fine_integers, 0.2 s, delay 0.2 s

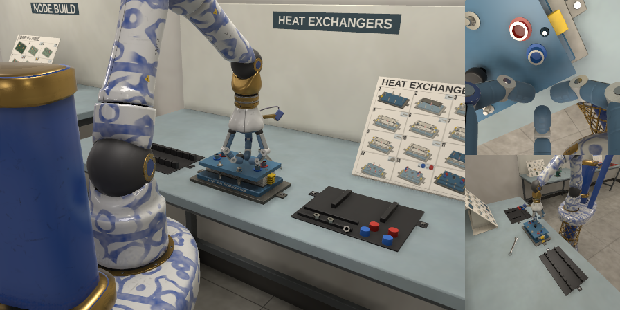R 446 -131 92, 1 0 -100, -99 -12 -1, 18, tips 0 -17 132, 15 9 132, -15 8 133. Base. Camera -546 -354 496, 91 24 -35, 25 -97 -1
44644,-13073,9214,-23437,20818,-140,1837,0,-1697,13222,1486,876,13244,-1513,847,13252,0,0,0

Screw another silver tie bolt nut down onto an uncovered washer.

42367,-17438,9736,-29906,9579,-52,1903,0,-1684,13258,1499,893,13240,-1526,863,13247,-7,0,0
